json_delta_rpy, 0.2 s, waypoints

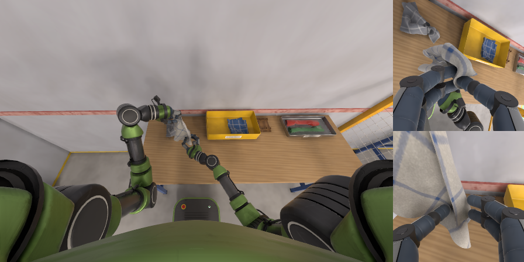R 509 46 237, 92 30 -26, 31 -95 0, 23, tips 0 -20 145, 12 20 147, -12 20 147. L 505 105 452, 42 -34 -84, 16 -89 43, 0, tips 0 5 141, 12 -8 144, -12 -6 144. Base. Head 0 58. Camera 102 0 978, 53 0 -85, 0 -100 0

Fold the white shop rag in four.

{"right": {"position": {"x": -1.4, "y": 2.2, "z": 0.4}, "grip": 0.13, "thumb": {"thumb_x": 0.0, "thumb_y": 4.1, "thumb_z": 0.5}, "index": {"index_x": 0.0, "index_y": -4.7, "index_z": -0.1}, "middle": {"middle_x": 0.0, "middle_y": -4.6, "middle_z": -0.1}}, "left": {"position": {"x": -0.1, "y": 0.0, "z": 0.1}, "thumb": {"thumb_x": 0.0, "thumb_y": -19.5, "thumb_z": -11.9}, "index": {"index_x": 0.0, "index_y": 17.9, "index_z": -8.9}, "middle": {"middle_x": 0.0, "middle_y": 16.7, "middle_z": -8.4}}, "base": {"forward": -0.1, "left": 0.1, "turn_left": 0.0}}
